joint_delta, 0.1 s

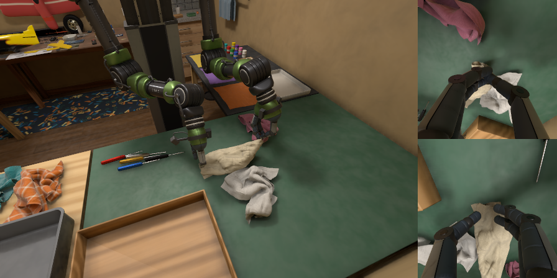R joints -32 14 87 -23 -68 -143, 553 28 70, 1 0 -100, -100 4 -1, 22, tips 0 -20 146, 12 19 146, -12 19 146. L joints 3 6 104 -15 -74 -158, 559 271 114, 0 -1 -100, 90 43 0, 0, tips 0 3 144, 12 0 145, -12 -6 148. Torso joints 658. Base. Camera 985 -63 600, -69 21 -70, 32 95 -4

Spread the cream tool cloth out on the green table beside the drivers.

R464468546484471527500t500500500i500500500m500500500 L488536491500472496501t500476484i500516491m500525486 B500500500
